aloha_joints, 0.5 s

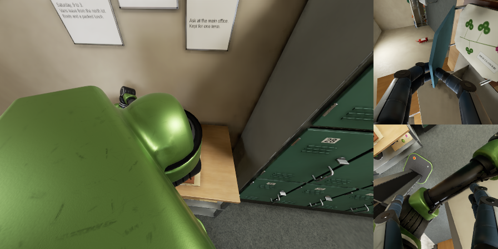R joints 23 82 133 -20 108 18, 235 -243 1355, 1 0 -100, 60 -80 1, 126, tips 0 -75 146, 12 74 147, -12 74 147. L joints 97 52 48 143 105 -116, -192 866 988, -96 2 -28, 26 -30 -92, 0, tips 0 6 144, 12 -10 146, -12 -11 146. Torso joints 548. Base. Head 66 46. Camera 65 76 1555, 28 63 -72, 91 -41 0
[1.688, 0.915, 0.838, 2.493, 1.824, -2.030, 0.00, 0.000, 0.006, 0.144, 0.012, -0.010, 0.146, -0.012, -0.011, 0.146, 0.397, 1.437, 2.322, -0.355, 1.889, 0.308, 1.00, 0.000, -0.075, 0.146, 0.012, 0.074, 0.147, -0.012, 0.074, 0.147, 0.548, 0.000, 0.000, 0.000, 1.152, 0.801]

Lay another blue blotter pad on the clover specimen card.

[1.682, 0.863, 0.800, 2.563, 1.719, -1.877, 0.00, 0.000, -0.008, 0.137, 0.012, 0.004, 0.139, -0.012, 0.004, 0.139, 0.396, 1.439, 2.323, -0.355, 1.888, 0.309, 1.00, 0.000, -0.075, 0.146, 0.012, 0.074, 0.147, -0.012, 0.074, 0.147, 0.548, 0.000, 0.000, 0.000, 1.151, 0.801]
